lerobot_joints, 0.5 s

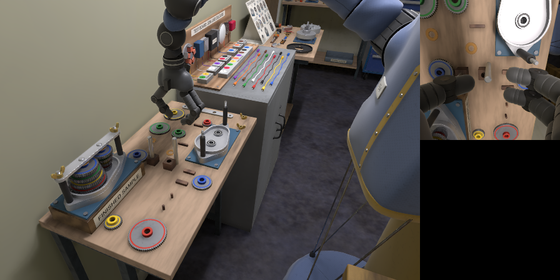R joints 122 21 -118 108 -66 23 10, 717 -38 168, 0 -1 -100, -96 27 0, 39, tips 0 -32 159, 15 30 160, -15 30 160. Torso joints 644. Base. Camera 468 725 656, 15 -80 -58, -98 -19 0
{"j1.pos": 121.7, "j2.pos": 21.1, "j3.pos": -118.1, "j4.pos": 108.0, "j5.pos": -66.5, "j6.pos": 22.9, "j7.pos": 10.0, "grip.pos": 26, "thumb_x.pos": 0.0, "thumb_y.pos": -31.5, "thumb_z.pos": 158.5, "index_x.pos": 15.2, "index_y.pos": 29.9, "index_z.pos": 160.4, "middle_x.pos": -15.2, "middle_y.pos": 29.9, "middle_z.pos": 160.3, "t1.pos": 644.2, "forward.pos": 0.0, "left.pos": 0.0, "turn_left.pos": 0.0}

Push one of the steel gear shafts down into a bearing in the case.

{"j1.pos": 118.2, "j2.pos": 18.5, "j3.pos": -119.1, "j4.pos": 105.9, "j5.pos": -64.4, "j6.pos": 19.6, "j7.pos": 12.1, "grip.pos": 17, "thumb_x.pos": 0.0, "thumb_y.pos": -26.5, "thumb_z.pos": 157.5, "index_x.pos": 15.2, "index_y.pos": 23.5, "index_z.pos": 159.3, "middle_x.pos": -15.2, "middle_y.pos": 23.4, "middle_z.pos": 159.2, "t1.pos": 644.7, "forward.pos": -0.1, "left.pos": 0.0, "turn_left.pos": 0.0}
